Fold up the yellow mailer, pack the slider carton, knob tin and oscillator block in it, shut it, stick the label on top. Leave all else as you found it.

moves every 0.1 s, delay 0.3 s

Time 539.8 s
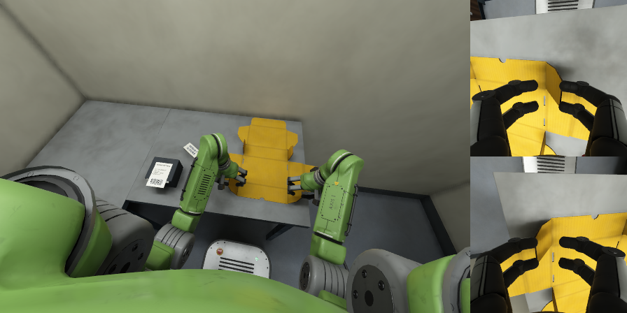C558 R563669311476597505405476518029t518477631i518523630m482523630r482476631e550623237 L497669323524597496405525517029t518522631i518477631m482477631r482524631e454636259 E510558

R507506497500500502500 L493507499500500498500
R512513496500500504500 L489514500499500497500r500499499
R502514499 L499514499
R488510502 L514508497500500499500
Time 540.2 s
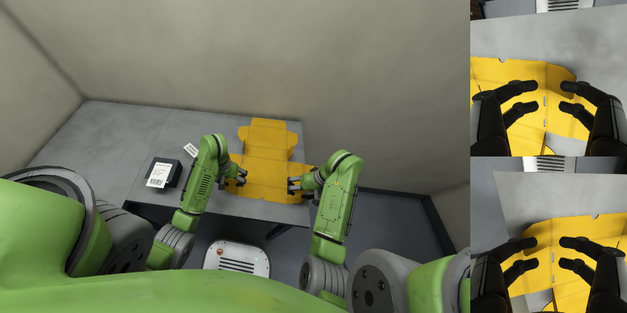C558 R562670311476597505405475517030t518477631i518523630m482523630r482476631e549623237 L497670323524597496405525517030t518523631i518477631m482477631r482524632e454636259 E510558

R479499503499499500500 L522497496500500499500
R475488503499499501500 L524488495499500499500
R473488503498500502500 L526490494497500499500
R472496504496501503500 L527497494495500499500
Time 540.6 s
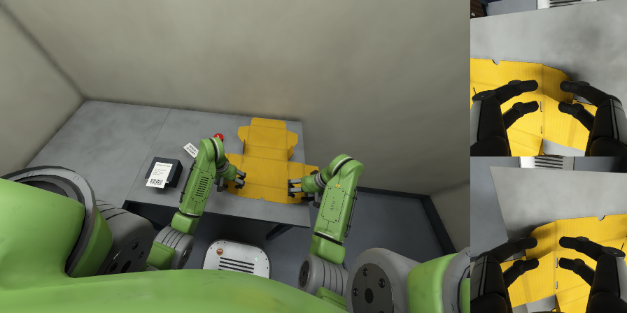C558 R563675311472596505406472517030t518477631i518523630m482523630r482476631e550626237 L497675322527596495405528517030t518523631i518477631m482477631r482523631e453639258 E510558

R473507505495500503500 L525507495495500499500
R477516504496500503500 L522516497495500499500
R485523502498500499500 L515523498498500502500
R491526500499500496500 L507525498500500504500
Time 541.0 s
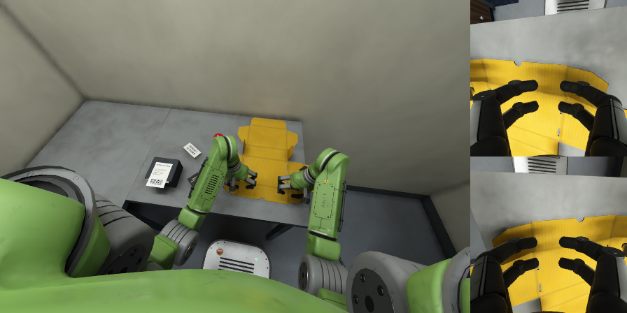C558 R551672313470595501406471518030t518477631i518523630m482523630r482476631e550625239 L509672320528596491406529516030t518523631i518477631m482477631r482523631e457638263 E510558

R496517499500500497500 L502516497501500503500
R500502498 L499503498
R508487497501500500500 L491489500501500499500
R517474497503500500500 L484477502502500498500
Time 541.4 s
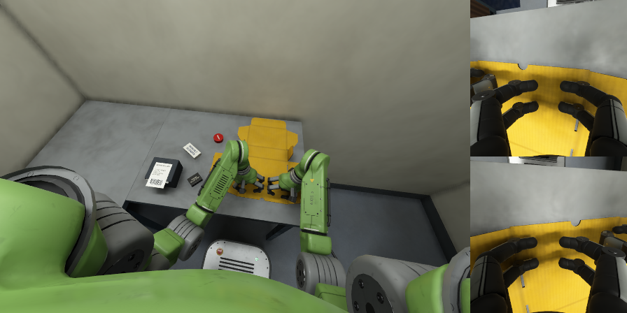C558 R544680314471596496406472519030t518477631i518523630m482523630r482477631e549629240 L516680319526596486405528515030t518523631i518477631m482477631r482523631e459640264 E510558

R523468499504500499500 L482469503503500499500
R527468503503500498500 L484467504504500501500
R534473509503499496500 L490467511505500504500
R540481515503499495500 L498471520505501506500
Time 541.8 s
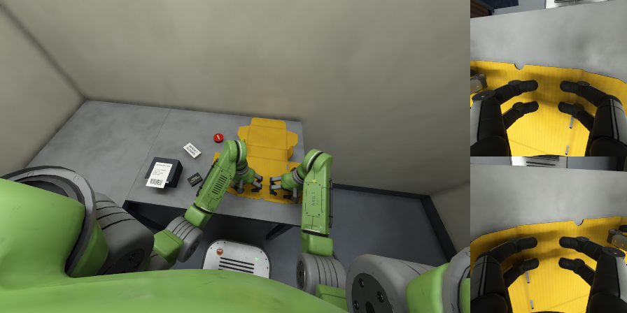C558 R546678313472596498406473519030t518477631i518523630m482523630r482477631e549628239 L513679319525596488405527515030t518523631i518477631m482477631r482523630e458639264 E510558

R543494519 L510485530504501508500
R546505520500500498500e516493526 L520499536503500509500
R546510519500501498500 L526511534502500509500
R546510519500501498500 L529518528502500509500
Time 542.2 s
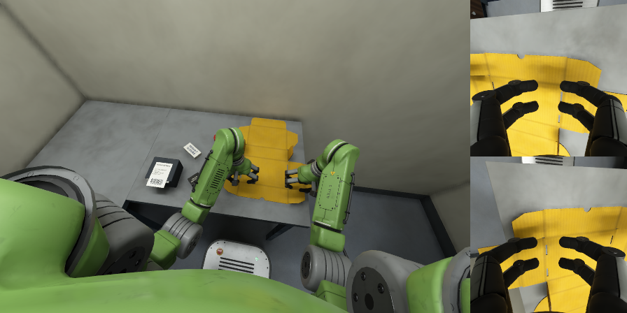C558 R563665317477597503404476517030t518477631i518523630m482523630r482477631e552622245 L508664325521598495404522517030t518523631i518477631m482477631r482523630e460634268 E510558

R545511518500500498500 L529525519502500508500
R541510517501500497500 L527527512502500507500
R525505510 L517518505502500504500
hold
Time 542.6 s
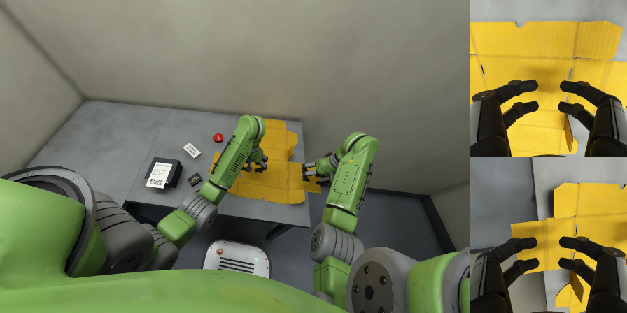C558 R583669325478598503404478518030t518477631i518523630m482523630r482477631e560619256 L518668339507600498402507518030t518523631i518477631m482477631r482523630e471630281 E510558

R498499499500500499500
hold
hold
L500500500
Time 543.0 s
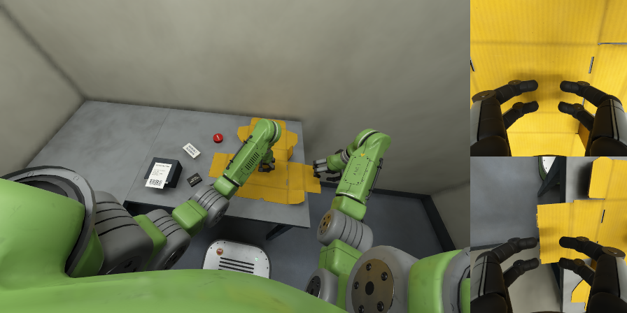C558 R594672330480598503404480517030t518477631i518523630m482523630r482477631e565619262 L525675343500600499402500518030t518523631i518477631m482477631r482523630e477629284 E510558

hold
R500500500 L500500500
R499500500 L500500501
R498499500
